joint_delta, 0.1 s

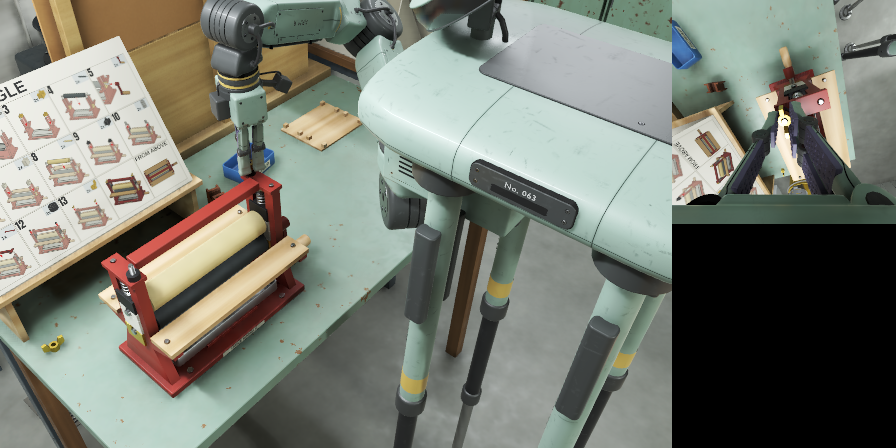R joints 42 108 -51 126 -51 108 -154, 485 129 273, 0 0 -100, -94 34 0, 13. Torso joints 617. Base. Camera -205 701 928, 48 -56 -67, -76 -65 0

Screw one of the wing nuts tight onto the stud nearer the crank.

R550560476500525440708487 T501
